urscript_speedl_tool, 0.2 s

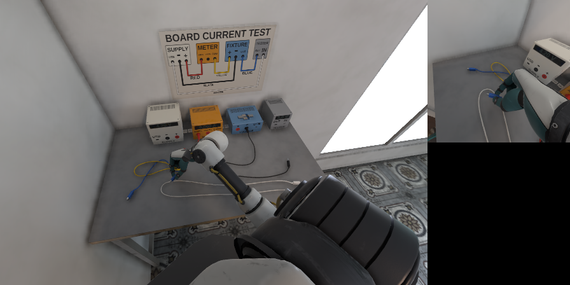R -146 604 363, -30 88 -37, -78 0 63, 0, tips 15 39 124, 16 56 125, 7 45 63, -10 43 56, -22 42 51. Base. Head -40 49. Camera 685, 0 75 66, 100 0 0

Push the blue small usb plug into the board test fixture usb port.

speedl(in_tool([-0.071, -0.071, -0.060, -0.28, 0.00, 0.50]), a=5)
rq_move(255)
set_thumb([0.000, 0.000, 0.000])
set_index([0.000, 0.000, 0.000])
set_middle([0.000, 0.000, 0.000])
set_ring([0.000, 0.000, 0.000])
set_little([0.000, 0.000, 0.000])
set_base([0.000, 0.000, 0.00])
set_head([0.00, 0.00])
